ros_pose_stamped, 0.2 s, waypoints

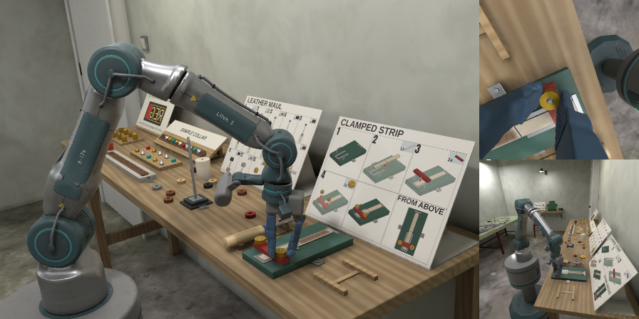R 370 -351 870, -6 8 -99, -60 79 10, 25. Camera -395 -1073 1434, 65 69 -30, 71 -70 -9
pose: {position: {x: 0.3697, y: -0.3510, z: 0.8703}, orientation: {x: 0.320, y: -0.946, z: -0.048, w: 0.015}}
gripper: {position: 0.0250}

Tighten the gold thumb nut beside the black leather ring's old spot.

pose: {position: {x: 0.3721, y: -0.3484, z: 0.8700}, orientation: {x: 0.164, y: -0.985, z: -0.050, w: 0.008}}
gripper: {position: 0.0149}
